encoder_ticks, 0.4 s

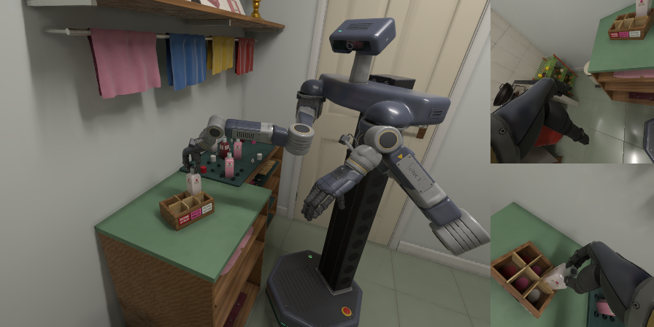R joints -51 81 82 70 -99 -62 33, 619 -153 189, 0 -1 -100, 69 -73 1, 14, tips 15 31 124, 24 60 126, 5 61 125, -10 43 56, -22 42 51. L joints 101 63 -54 144 79 -101 28, 293 294 264, 0 0 -100, -100 0 0, 96, tips 15 12 123, 21 -106 124, 4 -106 125, -13 -107 122, -28 -104 102. Torso joints 579. Base. Camera 677 765 678, -26 -85 -45, -96 28 4
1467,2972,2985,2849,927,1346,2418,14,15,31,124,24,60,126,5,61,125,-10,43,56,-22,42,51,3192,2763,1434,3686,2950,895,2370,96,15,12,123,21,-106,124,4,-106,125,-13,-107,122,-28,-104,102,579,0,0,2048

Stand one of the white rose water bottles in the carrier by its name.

1467,2930,3016,2843,945,1388,2437,0,17,49,119,22,49,122,5,52,121,-10,43,56,-21,42,51,3193,2763,1435,3686,2951,895,2369,96,15,12,123,21,-106,124,4,-106,125,-13,-107,122,-28,-104,102,579,0,0,2048
